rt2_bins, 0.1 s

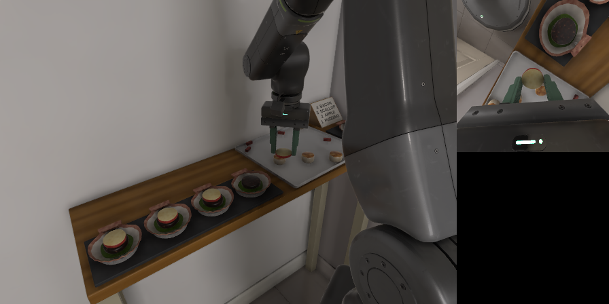R 383 -312 86, 0 0 -100, 94 33 0, 41. Base. Camera 104 265 443, 54 -68 -49, -80 -60 -6

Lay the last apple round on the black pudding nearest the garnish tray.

0 135 144 128 128 128 131 161 128 128 128
